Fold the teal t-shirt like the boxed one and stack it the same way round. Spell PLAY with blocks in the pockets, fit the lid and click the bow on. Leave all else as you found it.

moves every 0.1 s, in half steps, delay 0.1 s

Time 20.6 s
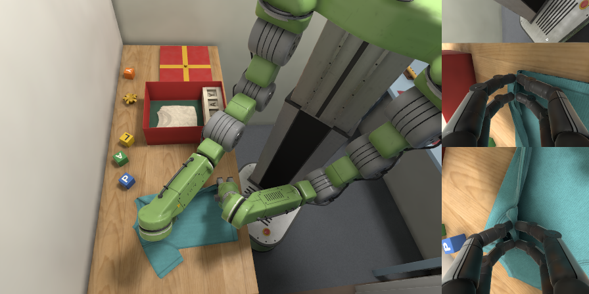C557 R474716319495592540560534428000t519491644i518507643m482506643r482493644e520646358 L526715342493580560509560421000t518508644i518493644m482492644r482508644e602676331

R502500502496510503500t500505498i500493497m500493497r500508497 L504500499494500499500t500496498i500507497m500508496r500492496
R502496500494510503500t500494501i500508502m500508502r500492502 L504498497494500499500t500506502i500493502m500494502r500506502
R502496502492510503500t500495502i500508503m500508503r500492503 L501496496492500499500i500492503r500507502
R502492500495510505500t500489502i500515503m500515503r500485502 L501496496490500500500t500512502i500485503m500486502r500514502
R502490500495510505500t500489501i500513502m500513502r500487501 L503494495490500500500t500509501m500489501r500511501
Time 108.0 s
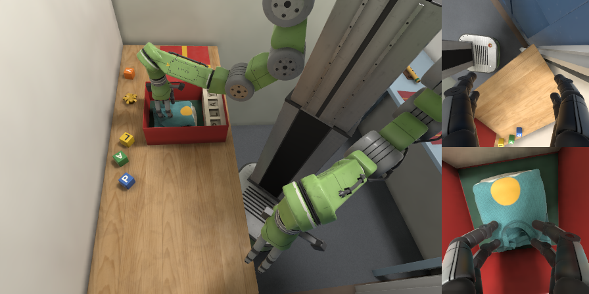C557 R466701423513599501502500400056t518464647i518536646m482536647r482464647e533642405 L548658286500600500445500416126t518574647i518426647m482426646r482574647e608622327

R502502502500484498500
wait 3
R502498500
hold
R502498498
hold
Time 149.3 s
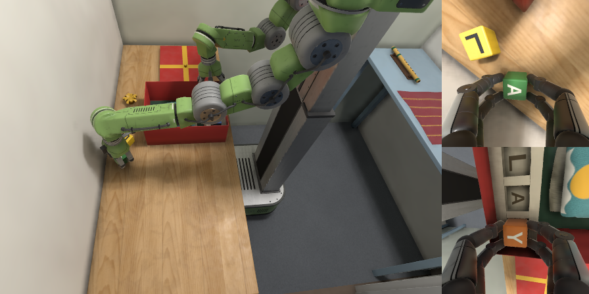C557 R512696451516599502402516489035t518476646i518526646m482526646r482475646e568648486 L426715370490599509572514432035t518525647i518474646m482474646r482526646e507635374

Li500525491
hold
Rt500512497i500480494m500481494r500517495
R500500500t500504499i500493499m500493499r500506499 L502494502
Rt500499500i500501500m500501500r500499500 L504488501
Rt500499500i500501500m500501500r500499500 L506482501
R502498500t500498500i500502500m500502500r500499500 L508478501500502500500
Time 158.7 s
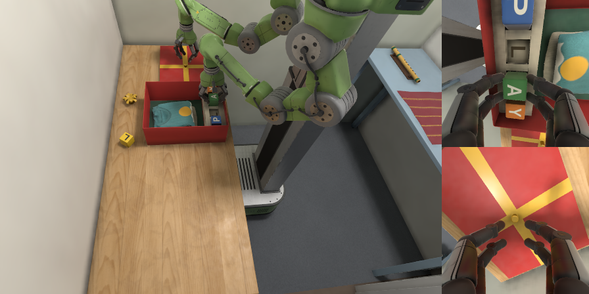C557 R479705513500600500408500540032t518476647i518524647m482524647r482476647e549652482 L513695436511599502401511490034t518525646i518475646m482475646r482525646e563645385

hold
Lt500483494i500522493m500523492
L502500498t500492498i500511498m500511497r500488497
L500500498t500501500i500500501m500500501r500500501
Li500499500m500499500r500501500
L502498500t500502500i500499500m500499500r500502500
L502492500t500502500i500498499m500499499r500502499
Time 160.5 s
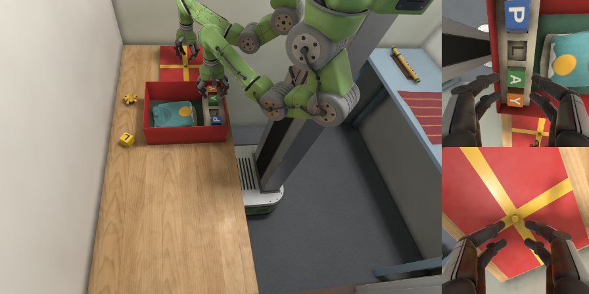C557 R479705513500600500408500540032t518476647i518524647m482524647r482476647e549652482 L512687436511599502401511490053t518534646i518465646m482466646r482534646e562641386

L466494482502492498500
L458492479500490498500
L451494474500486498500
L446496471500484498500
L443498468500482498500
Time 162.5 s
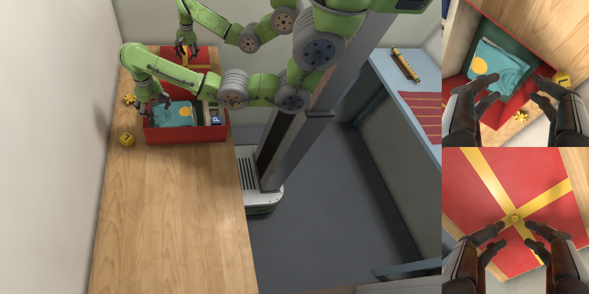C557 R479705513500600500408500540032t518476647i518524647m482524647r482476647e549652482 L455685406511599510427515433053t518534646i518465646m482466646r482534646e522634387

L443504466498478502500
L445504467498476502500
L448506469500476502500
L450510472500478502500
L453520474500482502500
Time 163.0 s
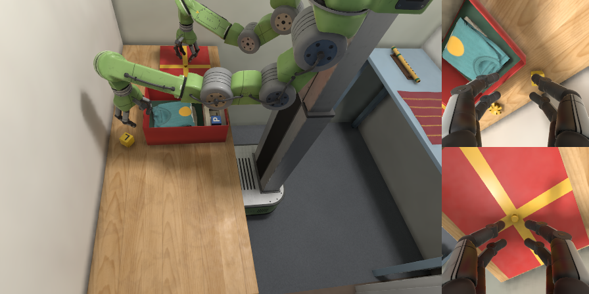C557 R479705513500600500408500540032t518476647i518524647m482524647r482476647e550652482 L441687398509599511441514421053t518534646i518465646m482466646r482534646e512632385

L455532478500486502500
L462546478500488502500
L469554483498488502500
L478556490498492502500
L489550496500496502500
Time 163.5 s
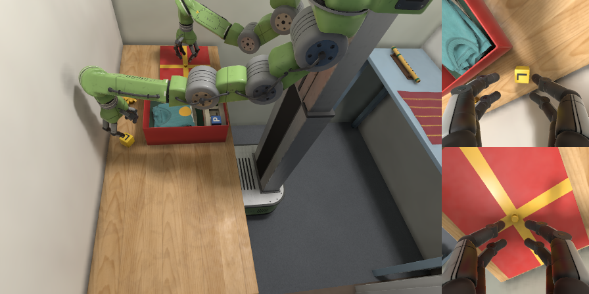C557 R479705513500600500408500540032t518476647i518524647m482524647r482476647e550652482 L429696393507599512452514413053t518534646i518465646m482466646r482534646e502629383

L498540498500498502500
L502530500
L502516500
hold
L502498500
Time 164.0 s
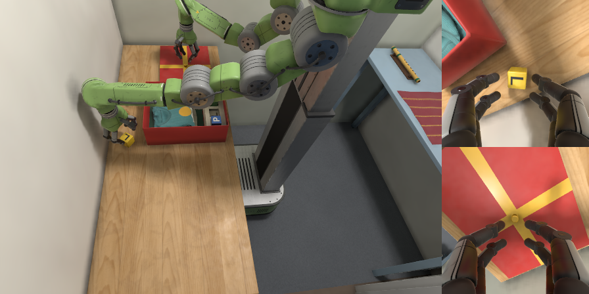C557 R479705513500600500408500540032t518476647i518524647m482524647r482476647e550652482 L427706392506599512454514412053t518534646i518465646m482466646r482534646e499629383

hold
L502500500
L502508500
L504516499i500501500m500501500r500499500
L504524499
L504526499m500500501r500500501
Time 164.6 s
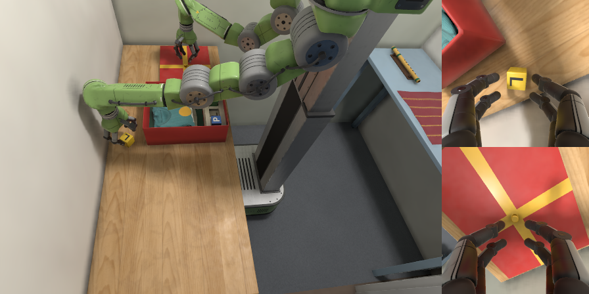C557 R479705513500600500408500540032t518476647i518524647m482524647r482476647e550652482 L427708392506599512454514412053t518534646i518465646m482466646r482534646e499629383

L502522498t500496500i500506500m500505500r500495500e490482500
Re498504500 L504518499t500499500i500501500m500501500r500499500e488482500
L504512499t500496500i500505499m500506499r500494499e492486499
L502508500t500501500i500498500m500499500r500501500e494494499
L502502498r500502500
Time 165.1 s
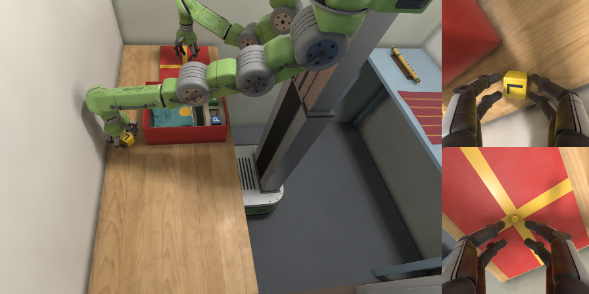C557 R479705513500600500408500540032t518476647i518524647m482524647r482476647e550653482 L427714392506599512454514412048t518532646i518469646m482469646r482531646e496626383

L504500499
L504498499
hold
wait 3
L506498499
hold
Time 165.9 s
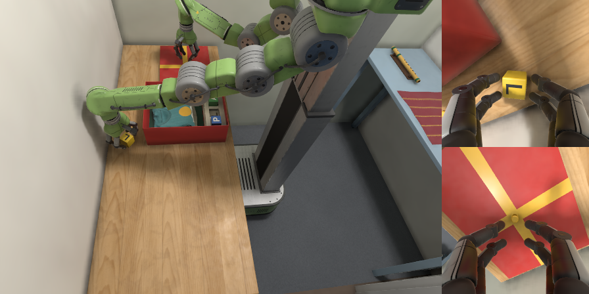C557 R479705513500600500408500540032t518476647i518524647m482524647r482476647e549653482 L427715392506599512454514412050t518533646i518467646m482468646r482533646e496626383

hold
hold
Lt500495500i500505500m500505500r500495500
hold
Li500505500
Lt500495500i500505500m500505500r500495500
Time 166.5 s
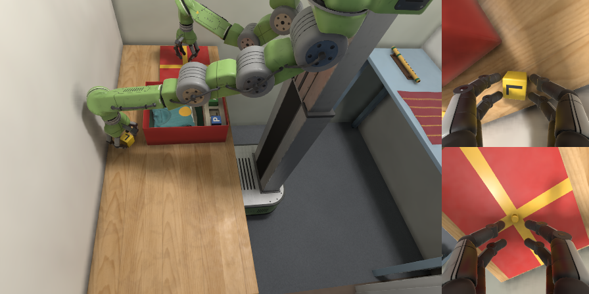C557 R479705513500600500408500540032t518476647i518524647m482524647r482476647e549653482 L427715392506599512454514412044t518530646i518470647m482471646r482530646e496627383

Li500505500m500505500r500496500
Lt500495500i500505500r500495500
Lt500497499i500506499m500506499r500494499
Lt500490497i500515495m500515495r500485495
Lt500484494i500524491m500524491r500476491
Lt500483494i500525491m500525491r500475491
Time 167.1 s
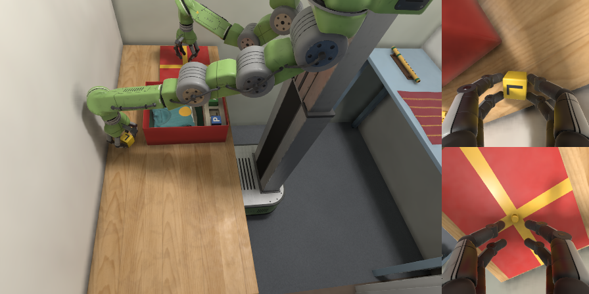C557 R479705513500600500408500540032t518476647i518524647m482524647r482476647e549653482 L427715392506599512454514412036t518526646i518474647m482474647r482526646e496627383

hold
Lm500523492
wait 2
L502486500500500502500
L504474499499500504500
L504462501497500507500
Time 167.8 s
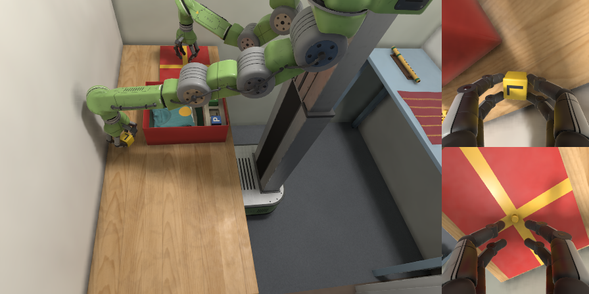C557 R479705513500600500408500540032t518476647i518524647m482524647r482476647e549653482 L427713392505599512454513412035t518525646i518475646m482475646r482526646e497627383

L507452503497502507500
L507440503499504504500e516510501
L506434501500506500500e508498501
L504432501500506500500
L507434503500508500500
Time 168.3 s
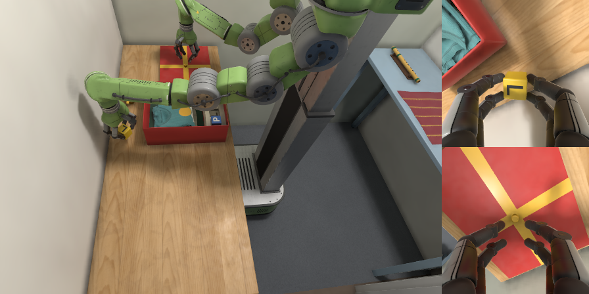C557 R479705513500600500408500540032t518476647i518524647m482524647r482476647e549653482 L428699393502599511451510414035t518525646i518475646m482475646r482526646e504632383

L513440504502510498500
L518442507502512498500
L532448510500518498500
L546452516500524500500
L556468518500526500500
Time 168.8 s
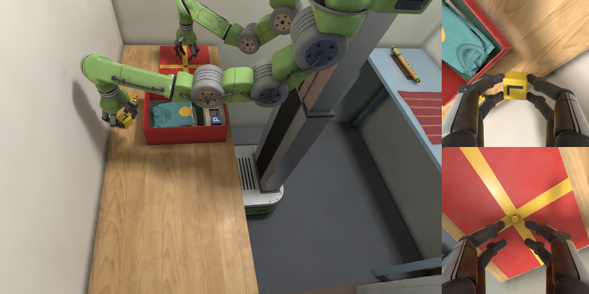C557 R479705513500600500408500540032t518476647i518524647m482524647r482476647e549653482 L434683395503599511439510422035t518525646i518475646m482475646r482526646e509629384

L558482518500524498500
L560494520500524498500
L560500520500524498500
L562502519500524498500
L565500521500524498500
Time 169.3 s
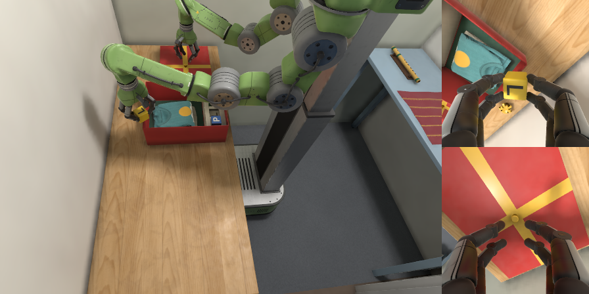C557 R479705513500600500408500540032t518476647i518524647m482524647r482476647e549653482 L448681400505599509425510435035t518525646i518475646m482475646r482526646e519632386

L565502521500524498500
L565502521500524498500
L565500521500524498500
L563500521502522500500
L561500522502520500500
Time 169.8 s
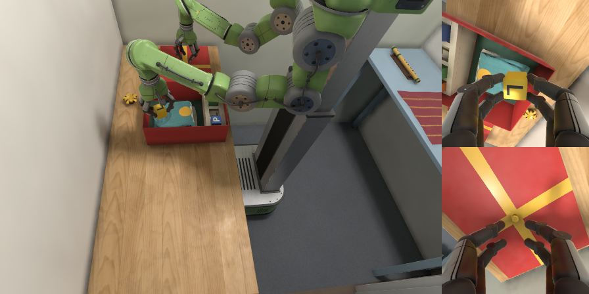C557 R479705513500600500408500540032t518476647i518524647m482524647r482476647e549653482 L464681405507599508412510453035t518525646i518475646m482475646r482526646e533635387

L563500521500516498500
L563500521500516498500
L563500521500516498500
L561500522500516498500
L561500522500516500500
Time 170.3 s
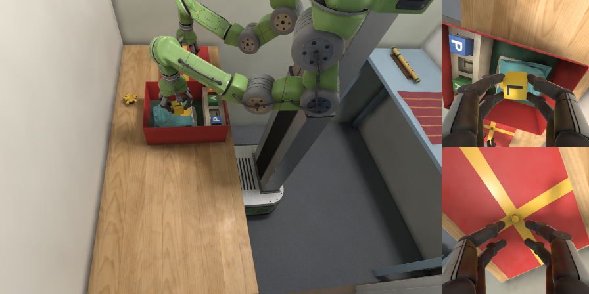C557 R479705513500600500408500540032t518476647i518524647m482524647r482476647e549653482 L480681411508599507406510467035t518525646i518475646m482475646r482526646e546636387

L562500519500518500500
L562500519502516498500
L564502519502514498500
L566502518500514498500
L568502518500512500500
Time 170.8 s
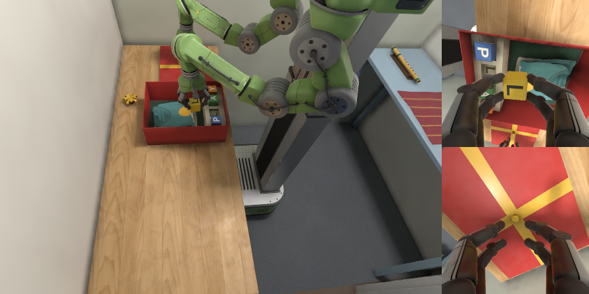C557 R479705513500600500408500540032t518476647i518524647m482524647r482476647e549653482 L498682417509599505402510482035t518525646i518475646m482475646r482526646e561637384

L571504520500508500500
L568508518500508498500
L559510514500508498500
L543520511502506498500
L526526508
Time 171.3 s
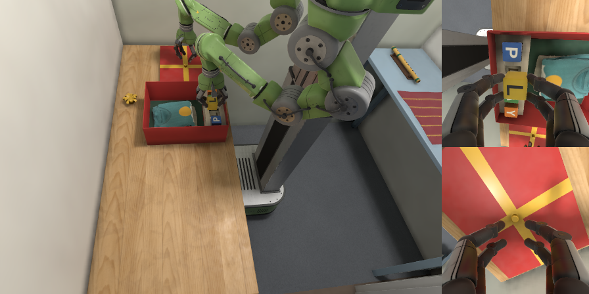C557 R479705513500600500408500540032t518476647i518524647m482524647r482476647e549653482 L513683421510599504401510488035t518525646i518475646m482475646r482526646e570638380

L513530506
L507528503
L504518501
hold
hold
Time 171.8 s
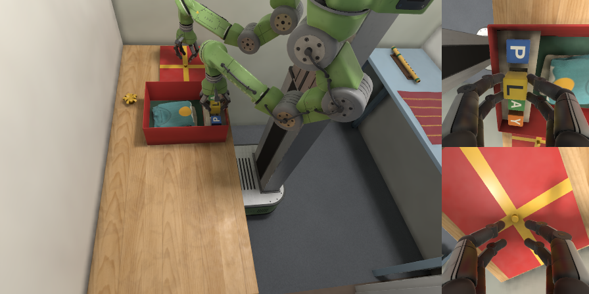C557 R479705513500600500408500540032t518476647i518524647m482524647r482476647e549653482 L515690422510599505401511489035t518525646i518475646m482475646r482526646e572643378

L504504499500502500500
L502508498
L502510498
L502510500
L502510500
L502510500
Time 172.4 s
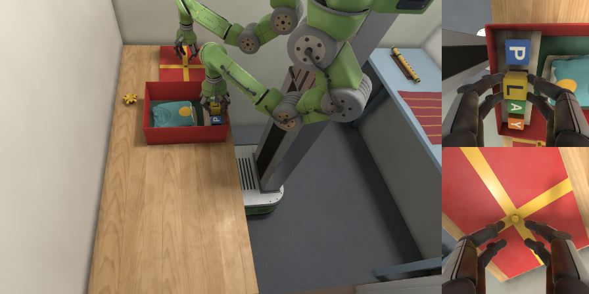C557 R479705513500600500408500540032t518476647i518524647m482524647r482476647e549653482 L515692422511599505401511490035t518525646i518475646m482475646r482526646e572644378

L500508500500500502500
L500508500
L502508498
L504506497
L502504500
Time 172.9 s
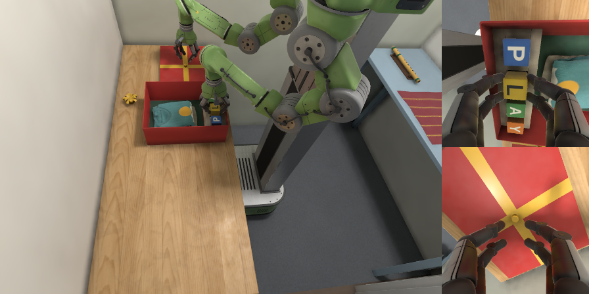C557 R479705513500600500408500540032t518476647i518524647m482524647r482476647e549653482 L515694422510599505401510490035t518525646i518475646m482475646r482526646e573645378

hold
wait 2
Lt500492498i500512497m500512497r500487497
L500500498t500501500i500501500m500501500r500499500
Li500499500m500499500r500501500
Lt500501500i500498500m500498500r500501500
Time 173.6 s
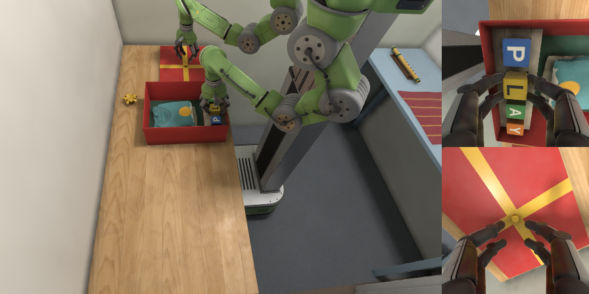C557 R479705513500600500408500540032t518476647i518524647m482524647r482476647e549653482 L515695422510599505401511490036t518526646i518474646m482475646r482527647e572645378

L502492500t500501500i500498500m500498500r500501500
L502484500t500499500i500500499m500501500r500499500
L502476500t500503500i500497500m500497500r500503500
L502472500t500502500r500502500
L498468498t500507500i500493501m500493500r500507500
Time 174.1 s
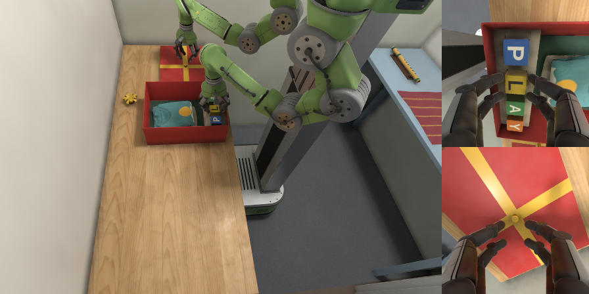C557 R479705513500600500408500540032t518476647i518524647m482524647r482476647e549653482 L515692422510599505401510490039t518528646i518472646m482473646r482528647e572644378

L498466498
L500478500
L500492500
Li500499500
Lm500499500
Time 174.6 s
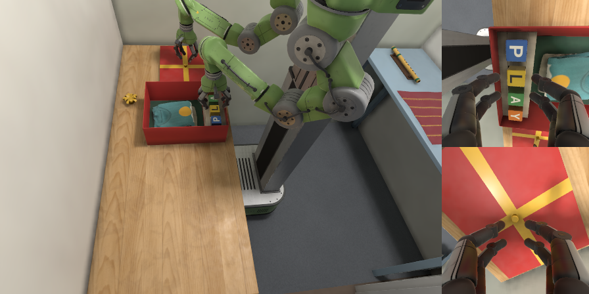C557 R479705513500600500408500540032t518476647i518524647m482524647r482476647e549653482 L514686422510599505401510490053t518535646i518466647m482466646r482535647e571641379

hold
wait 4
R502502500 L488498492t500502500i500498500m500498500r500502500
R504504499 L474496482502500502500t500503500i500497500m500497500r500503500
R504506499 L458494469504500501500t500505500i500495500m500495500r500505500
R504508497 L448492459507500503500t500502500i500497500m500497500r500503500
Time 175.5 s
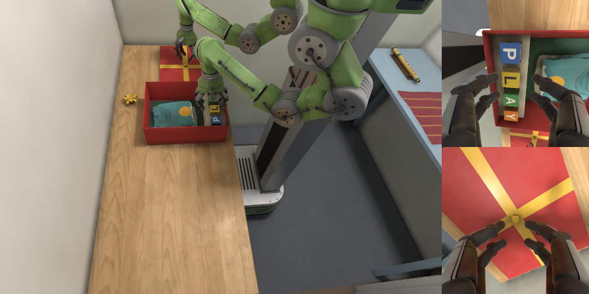C557 R480706513500600500408500540032t518476647i518524647m482524647r482476647e549653482 L510686419510599506401510490057t518537646i518464647m482464646r482536647e570641379

R502508498 L442492449507500503500t500506500i500494500m500494500r500506500
R502508500 L443492443507498505500t500502500i500497500m500497500r500503500
R502510500 L447496434509498504500t500507500i500493500m500493500r500507500
R504510499 L450496428509500504500t500502500i500498500m500498500r500502500
R504508497 L452498423509500504500t500507500i500493500m500493500r500507500
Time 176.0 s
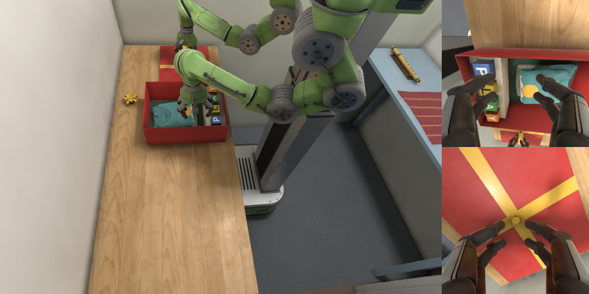C557 R480709513500600500408500540032t518476647i518524647m482524647r482476647e550654482 L495685405507599514401509490070t518543646i518457647m482457646r482543647e565640382

R502506500t500501500 L453498419509498506500t500502500i500498500m500498500r500502500
R502506500 L458498416511498506500t500507500i500492500m500492500r500507500e472492491
R502508500 L464498413509500504500t500502500i500497500m500497500r500502500e471488487
R502508500 L472498412509500504500t500507500i500493500m500493500r500507500e473490485
R502506500 L482500414509498504500t500502500i500498500m500498500r500502500e476494482
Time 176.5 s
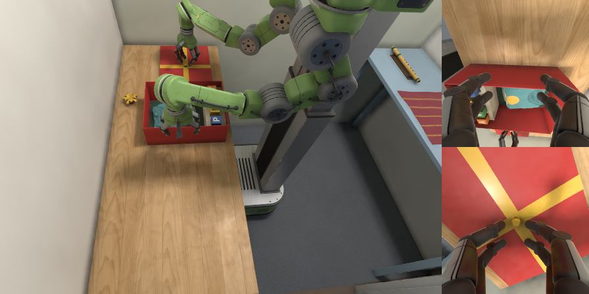C557 R480711513500600500408500540031t518476647i518524647m482524647r482476647e550654482 L483684384504597523401506490083t518549647i518450647m482450646r482549647e557638380

R502504500 L493500416509498506500t500507500i500493500m500493500r500507500e484494480
R502506500 L501502414509498506500t500501500i500499500m500499500r500502500
R502506500 L507506415509498504500t500506500i500494500m500494500r500507500
R502506500i500499500m500499500r500501500 L507510415509500504500t500501500i500499500m500499500r500501500
R502504500 L509514415509500504500t500506500i500493500m500493500r500506500
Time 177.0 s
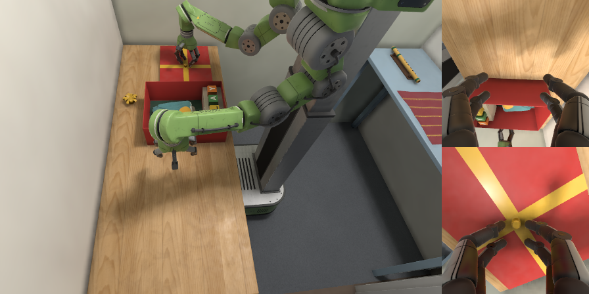C557 R480713513500600500408500540031t518476647i518524647m482524647r482476647e550654482 L482685362499594533401503489096t518556647i518445647m482445647r482556647e552636374

R502504500 L509518413509498504500t500501500i500498500m500498500r500501500
R502504500 L509520417509498504500t500506500i500493500m500493500r500507500
R502504500 L509518425509500503500t500501500i500499500m500499500r500502500
R502504500 L508514444507500503500t500506500i500494500m500494500r500507500
L507510460t500509500i500491500m500491500r500509500
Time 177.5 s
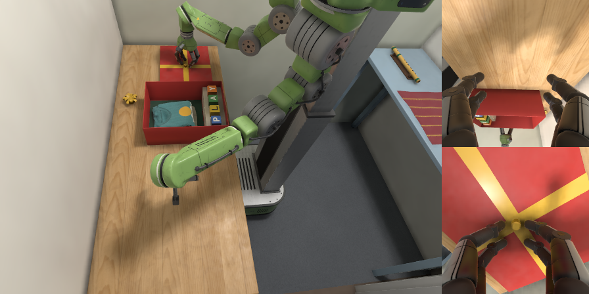C557 R480714513500600500408500540031t518476647i518523647m482523647r482477647e550655482 L483690341496591542401501489106t518561647i518439647m482439647r482561647e546635364

L504504479t500509500
L503500493
L502498502500500500500
hold
hold
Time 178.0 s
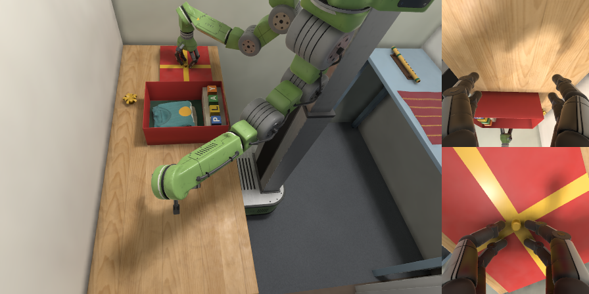C557 R480714513500600500408500540030t518476647i518523647m482523647r482477647e550655482 L484691337496590543401500489125t518571647i518430647m482430647r482570647e545635361

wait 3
L500498502
Ri500501500
hold
hold
R500500502t500503499i500496499m500497499r500503499
R501500504t500507498i500491498m500491498r500508498
R501500504t500512496i500483495m500484495r500516495
R500500502t500516494i500477491m500477491r500523491 L502498502
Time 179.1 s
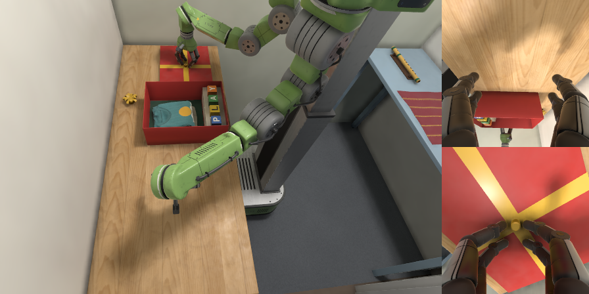C557 R480714513500600500408500540021t518481646i518518646m482518646r482481645e550655482 L484691337496590543401500489125t518571647i518430647m482430647r482570647e545635361

Rt500497502i500505502m500505502r500496502
Rt500494502i500509503
Ri500506503m500506505r500493505
Rt500498501i500502501r500501502
Rt500499500
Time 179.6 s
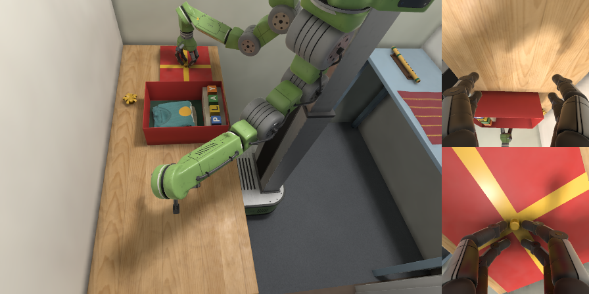C557 R480714513500600500408500540023t518480646i518519647m482516647r482483646e550655482 L484691337496590543401500489125t518571647i518430647m482430647r482570647e545635361

Rm500494500r500505500
Rm500494500r500506500
Rm500494500
Rm500494500r500506500
Rm500494500r500506500
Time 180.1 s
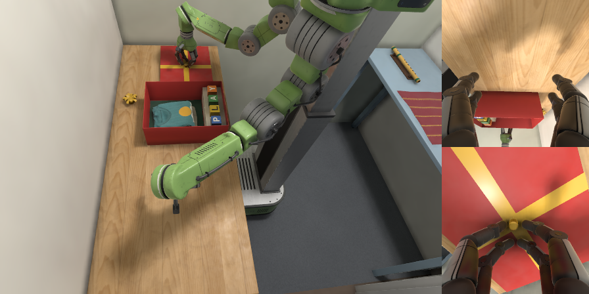C557 R480714513500600500408500540024t518479646i518519647m482509647r482491647e550655482 L484691337496590543401500489125t518571647i518430647m482430647r482570647e545635361

Rt500504499i500493498m500494497r500506497
Rt500511497i500483494m500485492r500514492
Rt500517494i500475490m500477487r500522487
Rt500515494i500479490m500477487r500523487
Rt500514494m500477487
Rt500515494i500481491m500477487
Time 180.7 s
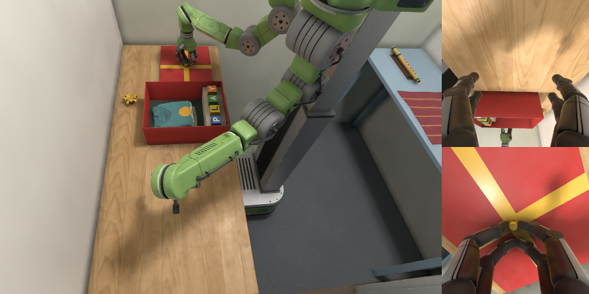C557 R480714513500600500408500540010t518485645i518511645m482505646r482495645e550655482 L484691337496590543401500489125t518571647i518430647m482430647r482570647e545635361

hold
Rt500514494
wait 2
R502496502
R502490502
R502484500
R502482500
R502478500
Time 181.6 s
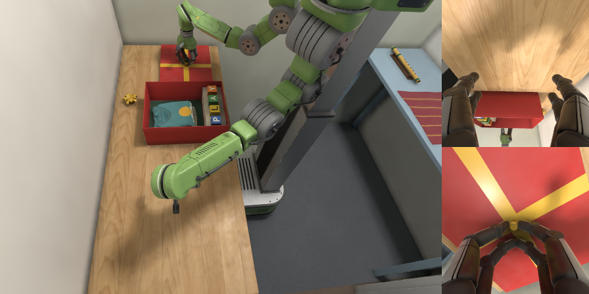C557 R480712513500600500408500540010t518485645i518511645m482505646r482495645e550654482 L484691337496590543401500489125t518571647i518430647m482430647r482570647e545635361

R500476500
R500476500
R502480500
R502486502
hold
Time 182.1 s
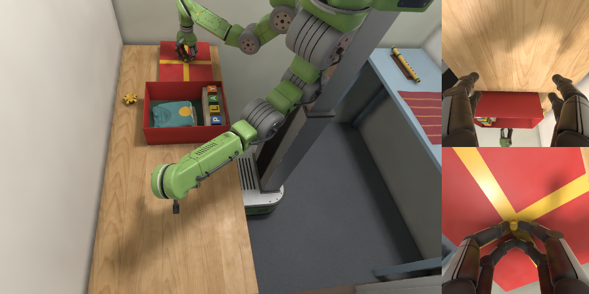C557 R480707513500600500408500540010t518485645i518511645m482505646r482495645e550653482 L484691337496590543401500489125t518571647i518430647m482430647r482570647e545635361

hold
hold
hold
R498490500
R496480499
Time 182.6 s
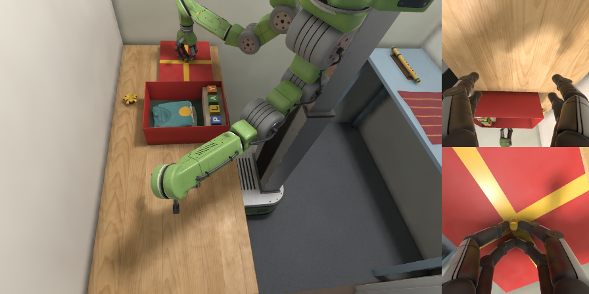C557 R480707513500600500408500540010t518485645i518511645m482505646r482495645e550653482 L484691337496590543401500489125t518571647i518430647m482430647r482570647e545635361

R491468497
R489460498
R487452496
R487448494
R485446495
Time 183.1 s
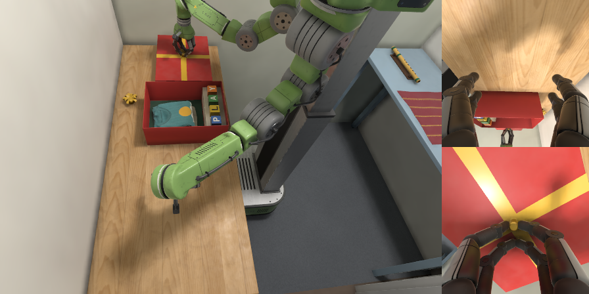C557 R477697513500600500408500540010t518485645i518511645m482505646r482495645e547650483 L484691337496590543401500489125t518571647i518430647m482430647r482570647e545635361

R485444495
R484444493
R484448491500498500500
R483456483500494500500
R483464471500490500500
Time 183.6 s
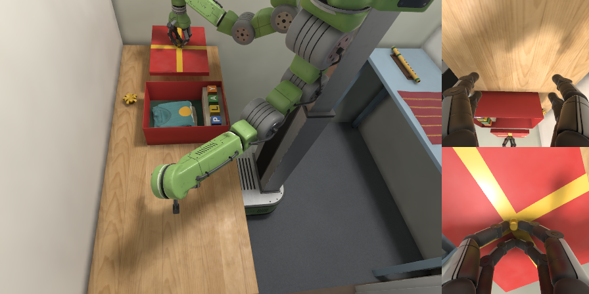C557 R471682510500600500408500539010t518485645i518511645m482505646r482495645e541643485 L484691337496590543401500489125t518571647i518430647m482430647r482570647e545635361

R482470458500486500500
R483476450500484500500
R487484450500482500500
R491492453498480500500
R494494456498478500500
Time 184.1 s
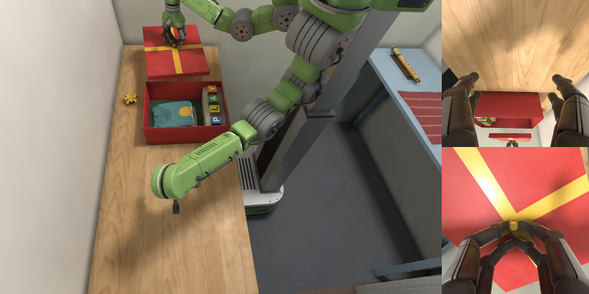C557 R467677499500600501403500526010t518485645i518511645m482505646r482495645e539639483 L484691337496590543401500489125t518571647i518430647m482430647r482570647e545635361

R494496458500478500500
R496498458500478500500
R497500460498476500500
R497498460498476500500
R497498460500476500500
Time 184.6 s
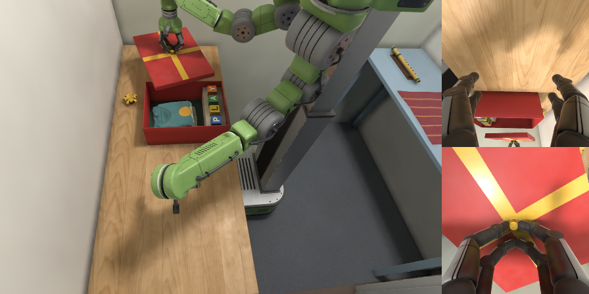C557 R466677488500600500400500506010t518485645i518511645m482505646r482495645e538639481 L484691337496590543401500489125t518571647i518430647m482430647r482570647e545635361

R499498462500476500500
R501498461498476500500
R501498461498476500500
R503498461498476500500
R505498462498478500500
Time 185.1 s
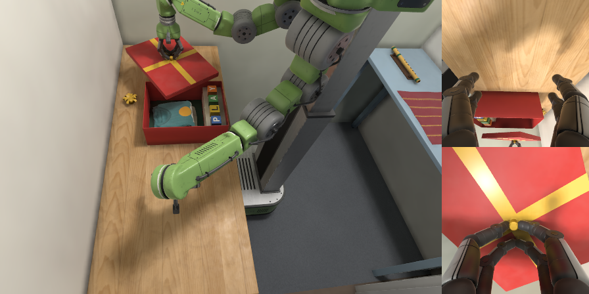C557 R465677477500600501401500484010t518485645i518511645m482505646r482495645e538638479 L484691337496590543401500489125t518571647i518430647m482430647r482570647e545635361

R505498462500478500500
R505500462500476500500
R507500462500476500500
R510500464498476500500
R508498464498476500500
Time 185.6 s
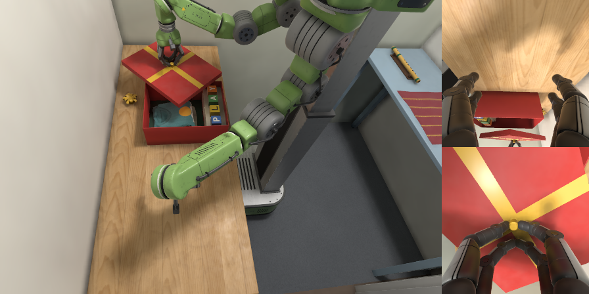C557 R466677467500600501407500463010t518485645i518511645m482505646r482495645e539638477 L484691337496590543401500489125t518571647i518430647m482430647r482570647e545635361

R508498464498476500500
R508498464500476500500
R510500466500476500500
R510500464500476500500
R512500463498478500500
